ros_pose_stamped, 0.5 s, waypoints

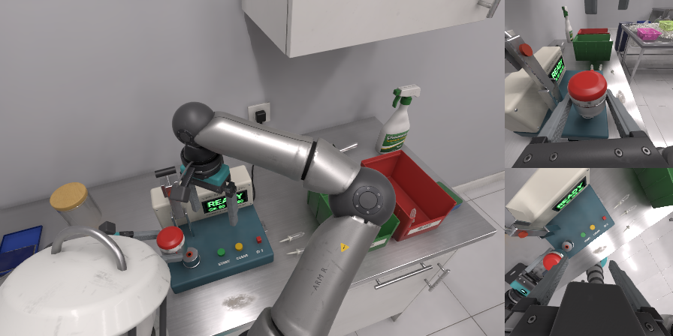R 317 -178 283, 0 0 -100, -69 -73 0, 80. L 351 -69 159, 7 -90 -43, -99 -10 5, 61. Camera -69 -156 791, 68 -19 -71, -31 -95 -4
right_pose: {position: {x: 0.3173, y: -0.1782, z: 0.2831}, orientation: {x: 0.930, y: -0.369, z: -0.003, w: 0.000}}
right_gripper: {position: 0.0797}
left_pose: {position: {x: 0.3508, y: -0.0690, z: 0.1589}, orientation: {x: 0.638, y: -0.557, z: 0.381, w: 0.372}}
left_gripper: {position: 0.0609}

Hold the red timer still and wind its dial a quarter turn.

right_pose: {position: {x: 0.3110, y: -0.2062, z: 0.2915}, orientation: {x: 0.930, y: -0.368, z: -0.002, w: 0.004}}
right_gripper: {position: 0.0800}
left_pose: {position: {x: 0.4381, y: 0.0114, z: 0.1350}, orientation: {x: 0.729, y: -0.479, z: 0.350, w: 0.341}}
left_gripper: {position: 0.0551}
